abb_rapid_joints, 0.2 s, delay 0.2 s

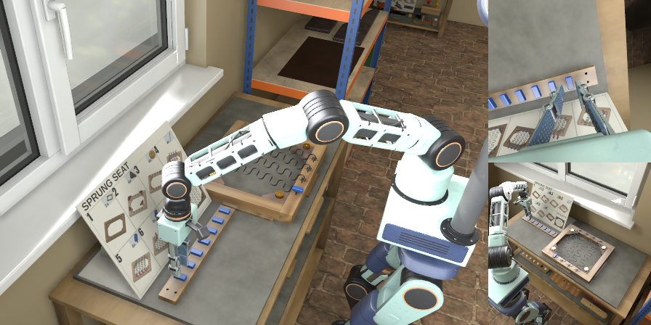R joints -44 64 -14 59 15 59 30, 550 391 83, 0 0 -100, 0 100 0, 29. Torso joints 411. Base. Camera 115 1137 1070, 28 -75 -60, -92 -38 5
MoveAbsJ [-43.9,63.5,-14.3,59.3,14.9,58.7,29.8], vmax, fine, tool0;
g_MoveTo 29.0;
Set_torso [411.0];
Set_base [0.0,0.0,0.0];

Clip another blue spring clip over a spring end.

MoveAbsJ [-43.7,64.8,-13.9,59.3,14.9,57.3,29.3], vmax, fine, tool0;
Set_base [0.0,-0.2,0.0];
